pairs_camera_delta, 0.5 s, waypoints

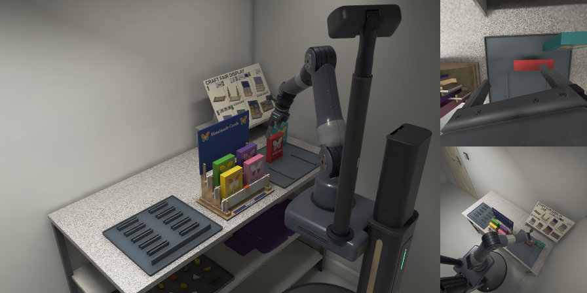R 253 -76 1920, -22 77 60, 51 -44 74, 110. Base. Camera 1821, -2 -89 -46

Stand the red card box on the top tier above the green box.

position x=+19 y=-2 z=+51 rotation rx=+0.5 ry=+10.4 rz=+8.8 | base forward=+0 left=+0 turn_left=+0.0
